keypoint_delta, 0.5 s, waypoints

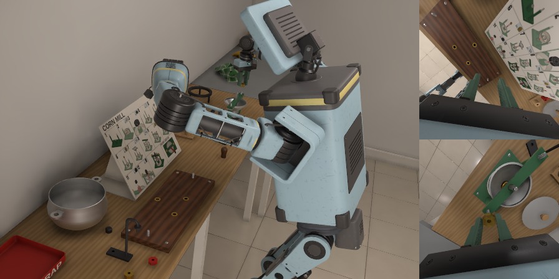R 245 810 2152, -1 100 0, -82 -1 -57, 29. L -73 742 1481, -1 100 1, -36 -1 93, 39. Base. Camera 1020, 5 47 88, 99 -10 0

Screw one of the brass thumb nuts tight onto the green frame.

R501514500476499484523500516 B500500500
